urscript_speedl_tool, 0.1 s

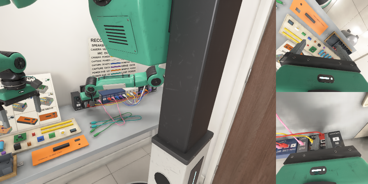R -314 498 927, -29 87 41, -82 0 -58, 19. L -423 336 507, 0 100 0, -36 0 -93, 110. Base. Camera 548, 2 39 92, 100 -5 0

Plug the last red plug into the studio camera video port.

speedl(in_tool([0.000, 0.000, 0.000, 0.00, 0.00, 0.00]), a=5) # right
rq_move(255) # right
speedl(in_tool([0.000, 0.000, 0.000, 0.00, 0.00, 0.00]), a=5) # left
rq_move(0) # left
set_base([0.000, 0.000, 0.00])
